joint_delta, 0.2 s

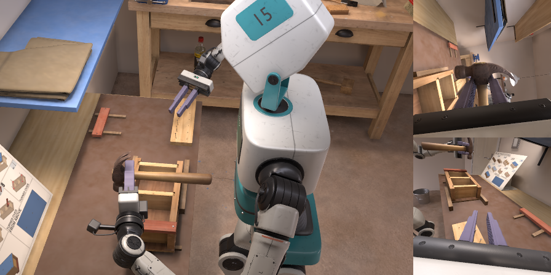R joints 6 109 -57 105 19 58 -140, 352 -352 954, 44 83 -35, 88 -47 0, 24. L joints 18 50 -18 113 132 -52 22, 433 88 1086, 17 -99 0, -1 0 100, 31. Torso joints 370. Base. Camera 236 934 1974, 0 -75 -66, -100 -5 6

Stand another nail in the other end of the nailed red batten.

R503487442439515561462500 L501501500501500501501469 B500500500
